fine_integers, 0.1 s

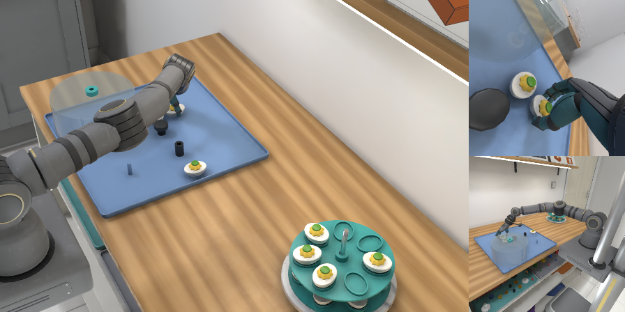R 568 364 26, 21 0 -98, 0 100 0, 36, tips 13 15 105, 20 63 105, 5 64 105. Base. Camera 15 -928 1021, 38 67 -64, 87 -49 0
56838,36355,2630,62,29318,-12,3557,1260,1539,10462,2020,6349,10506,499,6363,10522,0,0,0

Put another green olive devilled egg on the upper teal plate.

56830,36398,3199,63,29319,-14,3216,1258,1700,10458,2020,6225,10505,500,6237,10508,0,9,0
